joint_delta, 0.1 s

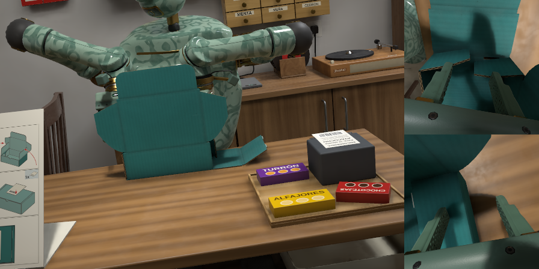R joints 145 39 -124 131 -126 78 73, 508 -168 942, 52 -3 -85, -5 -100 0, 68. L joints 116 22 -93 98 -116 110 119, 510 62 918, 0 1 -100, 98 -19 0, 53. Torso joints 193. Base. Camera 1850 63 1300, -96 -1 -28, 3 99 -13

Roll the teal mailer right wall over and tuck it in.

R498499500497501499498501 L490499496497499494500501 B500500500
